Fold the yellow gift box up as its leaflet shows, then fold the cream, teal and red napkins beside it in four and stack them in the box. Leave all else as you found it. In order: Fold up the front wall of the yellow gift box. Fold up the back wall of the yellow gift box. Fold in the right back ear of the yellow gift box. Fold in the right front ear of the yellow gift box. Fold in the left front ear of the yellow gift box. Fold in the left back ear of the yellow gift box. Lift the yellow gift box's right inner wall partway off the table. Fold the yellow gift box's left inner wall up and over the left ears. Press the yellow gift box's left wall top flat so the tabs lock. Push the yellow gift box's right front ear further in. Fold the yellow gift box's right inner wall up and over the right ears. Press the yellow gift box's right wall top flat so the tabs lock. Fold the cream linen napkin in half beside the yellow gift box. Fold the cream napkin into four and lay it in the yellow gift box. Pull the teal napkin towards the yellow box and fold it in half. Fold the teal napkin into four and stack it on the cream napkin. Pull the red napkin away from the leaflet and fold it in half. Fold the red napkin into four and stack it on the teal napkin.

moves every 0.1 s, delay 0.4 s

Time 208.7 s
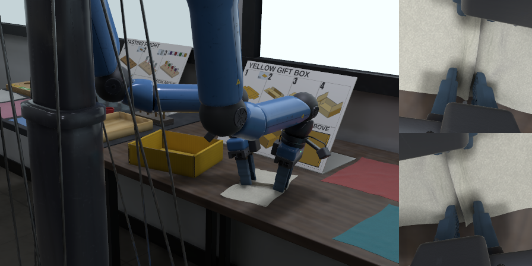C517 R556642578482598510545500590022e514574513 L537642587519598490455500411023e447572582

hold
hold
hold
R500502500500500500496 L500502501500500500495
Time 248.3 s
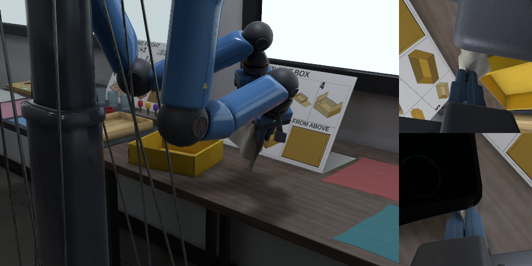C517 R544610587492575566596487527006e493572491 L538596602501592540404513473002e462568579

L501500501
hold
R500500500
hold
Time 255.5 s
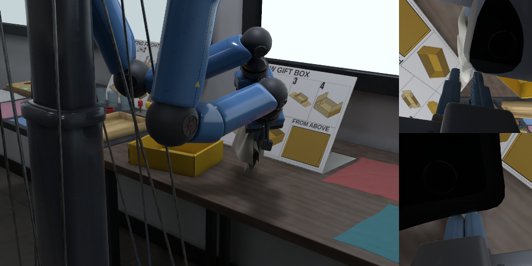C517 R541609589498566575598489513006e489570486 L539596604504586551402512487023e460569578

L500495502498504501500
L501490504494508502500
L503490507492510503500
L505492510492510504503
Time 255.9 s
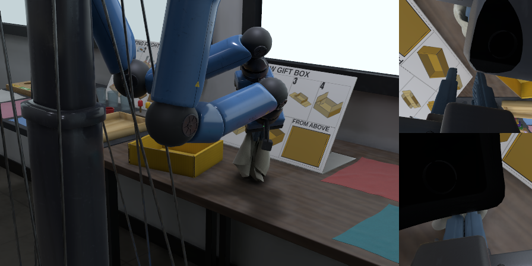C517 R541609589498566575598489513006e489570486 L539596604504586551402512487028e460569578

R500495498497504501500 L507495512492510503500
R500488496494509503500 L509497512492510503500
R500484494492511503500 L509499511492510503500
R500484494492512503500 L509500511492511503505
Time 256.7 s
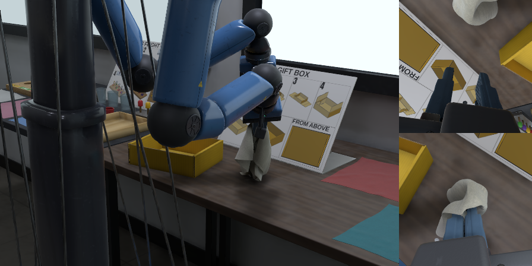C517 R541604587505573568600493501006e490570484 L544591611507595530401503513036e466566584

R500484494492512504500 L509503511492510503500
R500484493491512504500 L509503510492510503500
R499484493491512503500 L506502507495507502500
R499484494492512503500 L502500502498502500500
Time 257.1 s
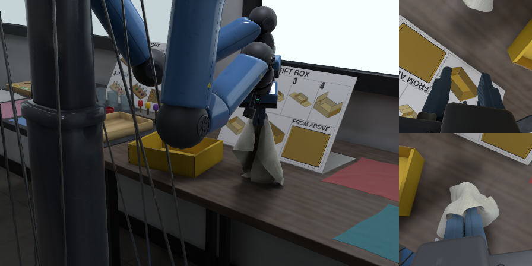C517 R541598584511580559599498484006e493571484 L547592616506598519404501527036e471563589

R499484494492512504500
R498484494492512504500
R499490495494508503500
hold
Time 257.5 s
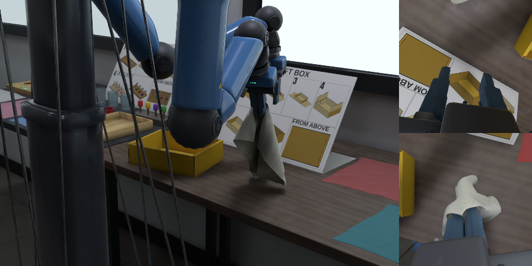C517 R541590581517588544593500464006e499573490 L551594620503600508408500540040e476560594

R500500500 L500500500
L500500500
hold
hold
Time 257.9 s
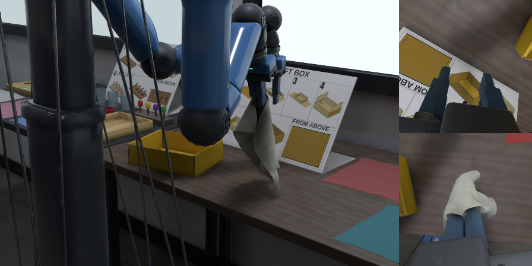C517 R540585579518593533587500451006e504574498 L551593620504600507408501540040e476560594

hold
hold
hold
hold
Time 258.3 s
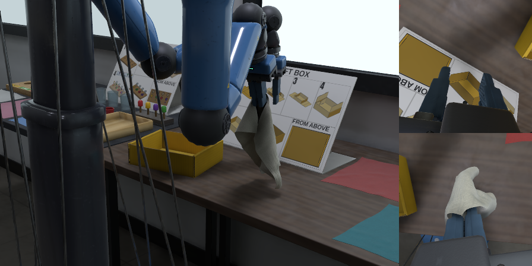C517 R541585579518593532587500451006e504574498 L551594620504600507408501540040e476560594

hold
R500499500
hold
hold
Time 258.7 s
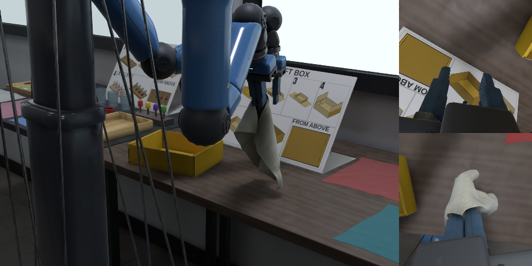C517 R541585579518593532587500451006e504574498 L551594620504600507408501540040e476560594

hold
hold
hold
hold
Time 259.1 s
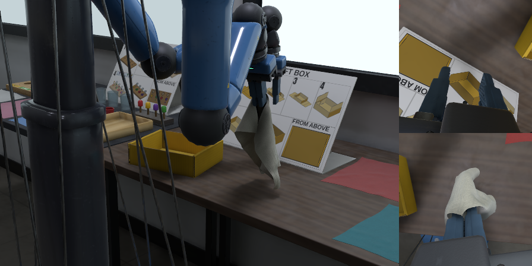C517 R541585579518593532587500451006e504574499 L551594620504600507408501540040e476560594

hold
hold
hold
hold
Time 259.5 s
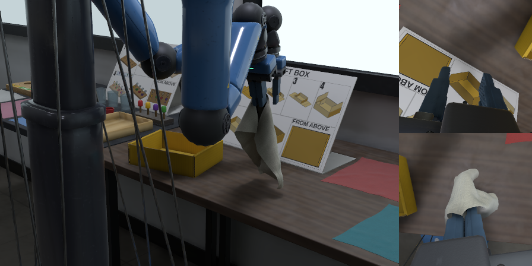C517 R541585579518593532587500451006e504574499 L551594620504600507408501540040e476560594

hold
hold
hold
hold
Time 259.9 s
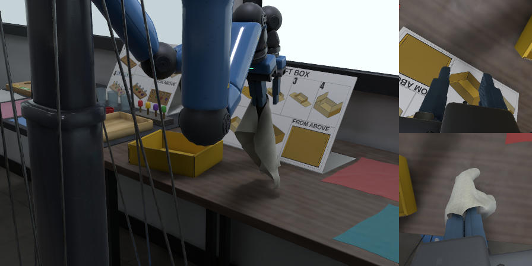C517 R541585579518593532587500451006e504574499 L551594620504600507408501540040e476560594

hold
hold
R504500496498493497500 L490500504500495500500
R508500492497486494500 L480501509500489499500
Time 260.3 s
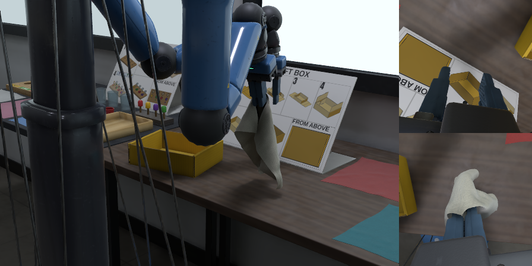C517 R541585579518593532587500451006e504574499 L551594620504600507408501540040e476560594

R508499492497487494500 L477501511499487498500
R507499493497490494500 L477501511499487499500
R506499493496491494500 L477502511499487499500
R507500493496492494500 L477502511499487499500
R507500493497492494500 L477502510499487499500
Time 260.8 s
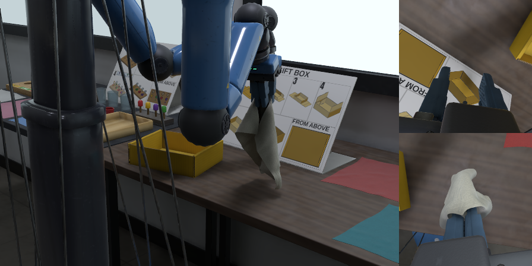C517 R542585578518593532591497458006e503574498 L548594621504600508406501535040e472562594

R507499493498492495500 L477502509500487499500
R507499492498492495500 L477502509500487499500
R508499491497491494500 L477503510499487499500
R512499488497488494500 L476503510499487499500
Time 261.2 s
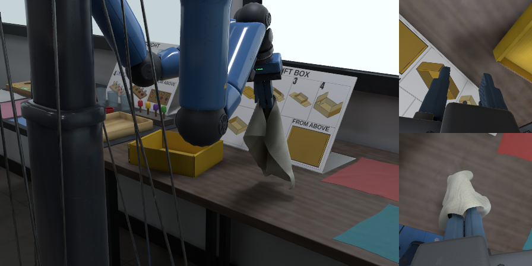C517 R545585574522593530596485475006e502574497 L537595627505600507401504512040e465565594

R516499485496486495500 L477503509500487499500
R518500483496485495500 L477504508500487499500
R518499482496484495500 L477504508499487499500
R518499481496484495500 L476503507499487499500
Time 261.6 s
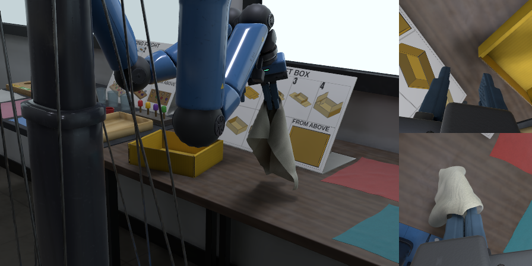C517 R549584571526592530597477489006e501574495 L526596631505600507400506492040e457568594

R518499482496485495500 L476504506499487499500
R518499483496485495500 L476505505499487499500
R517499483495485494500 L476505505499487499500
R516499483495485494500 L476506504500487499500
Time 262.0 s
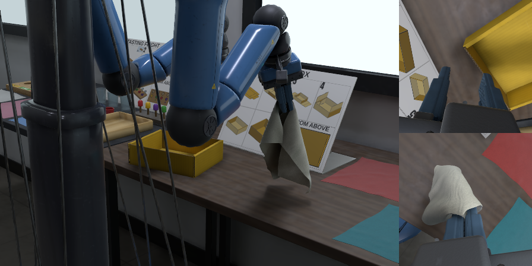C517 R556584563525592531594470513006e497573494 L516597635506600507404508472040e450571593

R516499484496485495500 L476507502500487499500
R515499486496485496500 L476508500499487499500
R513499487496486495500 L477509498499487499500
R511499489496486495500 L479511495499487499500
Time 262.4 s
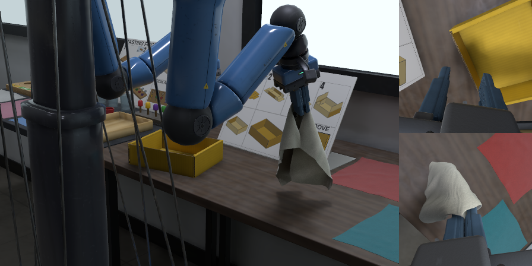C517 R564584555525592531586464536006e496573497 L505599638507600506412509453040e442573590

R509501491496486496500 L481511493499488499500
R502507498496491499500 L489507495500493499500
R494513505496498502500
R488518511495501503500 L500500500
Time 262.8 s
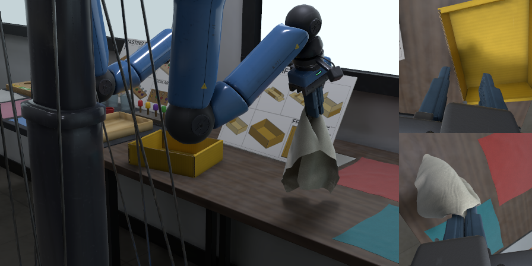C517 R570584550525592531575462554006e497574501 L496603638507600507422510438040e434574585

R485522514494501503500
R482524517494500503500
R479525518494500503500
R478526519493501502500
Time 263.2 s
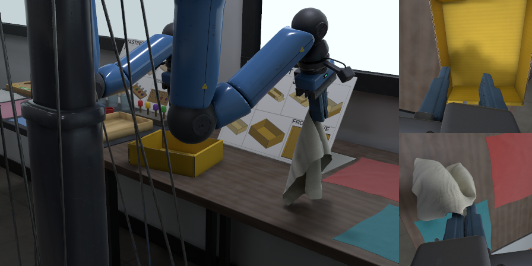C517 R572587548522593529564464568006e498574501 L489606636508599507431511428040e429574580

R478526520493501502500
R478525521493501502500
R477525522493501501500
R476525522493501501500
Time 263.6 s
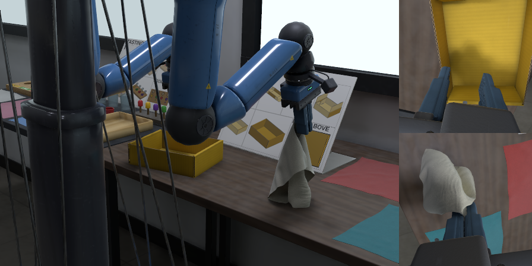C517 R564597555518596519566474571006e497574498 L489606636508599507431511428040e429574580

R476525522494500501500
R476524523494500500500
R475524523494501500500
R475524523494501501500
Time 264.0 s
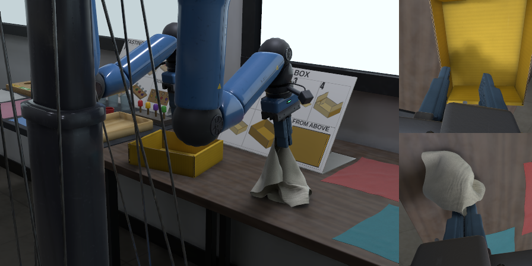C517 R554609565517598507568483572006e501574497 L489606636508599507431511428040e429574580

R475524522494500500500
R475522522495500500500
R475521523496500499500
R476519522496500499500
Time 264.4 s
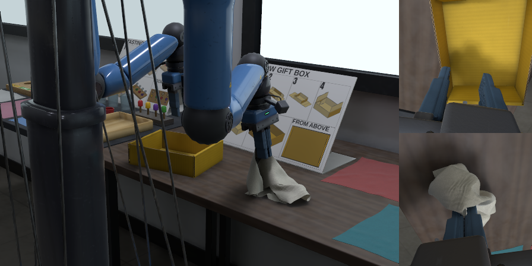C517 R543620575517599497568491572006e506574503 L489606636508599507431511428040e429574580

R477516521496500499500
R480513519496500499500
R482510517497500500500
R485506513
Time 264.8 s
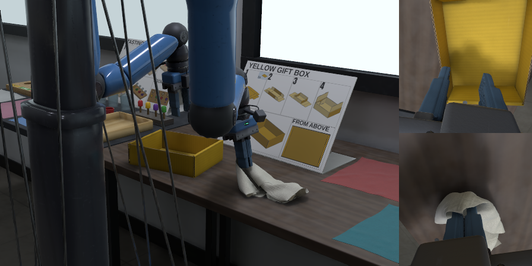C517 R532631585518598488569496573006e508574513 L489606636508599507431511428040e429574580

R489504509
R495502505
hold
R500499500
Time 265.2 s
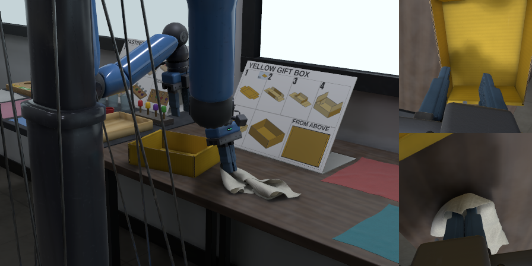C517 R523637594519596482568500573006e508572525 L489606636508599507431511428040e429574580

hold
R500500500500500500510
hold
hold
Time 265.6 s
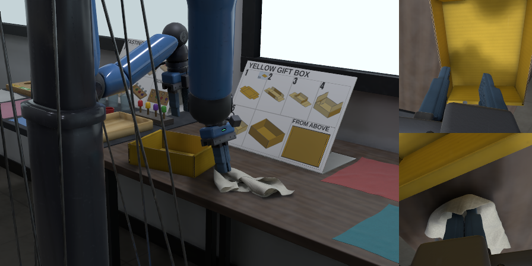C517 R520638596519597482569500573006e507572527 L489606636508599507431511428040e429574580

hold
R500499500500500500508
R500498500
R501495499500501500500
R507484494502505501500
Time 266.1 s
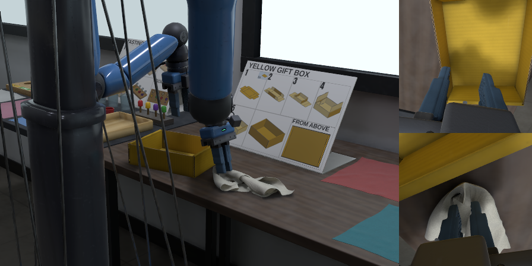C517 R520638596519597482569500573016e507572527 L489606636508599507431511428040e429574580

R515474489504510502504
R522476484505512503500
R528481481505512503500
R531486480504513503500
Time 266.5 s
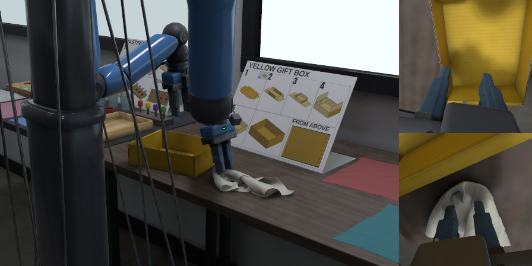C517 R520637596519597482569500572024e508572527 L489606636508599507431511428040e429574580

R531489479504513503504
R532493479505512503500
R532495479505512502500
R532499478504512502500
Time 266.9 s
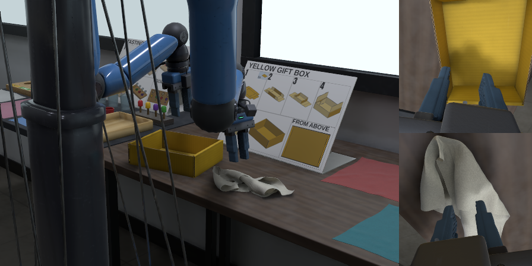C517 R531626589511599487582498558028e509573519 L489606636508599507431511428040e429574580

R532504479504512502504
R528513482505512502500
R523519486505512502500
R512514491
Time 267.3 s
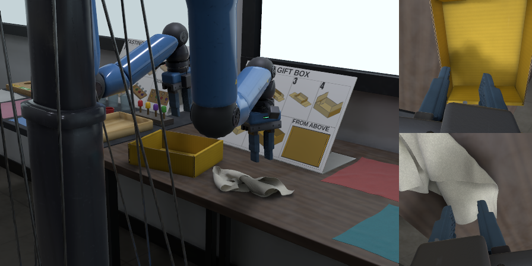C517 R545623579504600493591499541032e510574512 L489606636508599507431511428040e429574580

R503505497500502500500
hold
R500499501
hold
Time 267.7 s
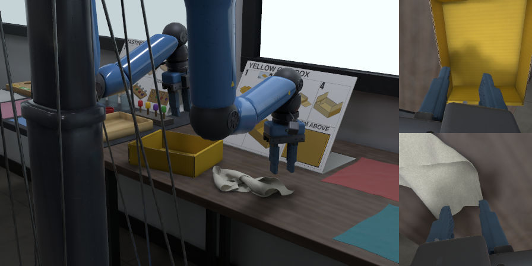C517 R557629572500600500597500524036e509574508 L489606636508599507431511428040e429574580

hold
hold
R501499500
hold
hold
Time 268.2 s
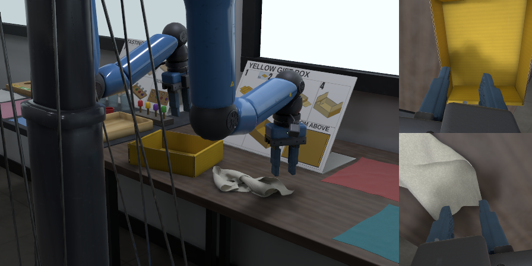C517 R557630572500600500597500524036e509574508 L489606636508599507431511428040e429574580

hold
R500509500
R500517501
R499519501
R499519501
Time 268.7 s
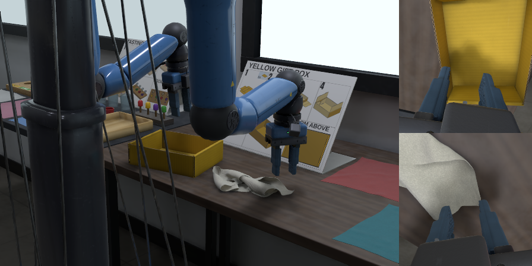C517 R557630572500600500597500524036e509574508 L489606636508599507431511428040e429574580

R500518500
R500515500
R500512500
R500509500
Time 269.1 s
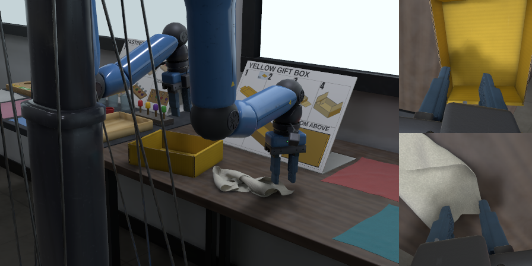C517 R557637572500600499597500524036e509574509 L489606636508599507431511428040e429574580

R500504500
R500503499500500500490
hold
hold
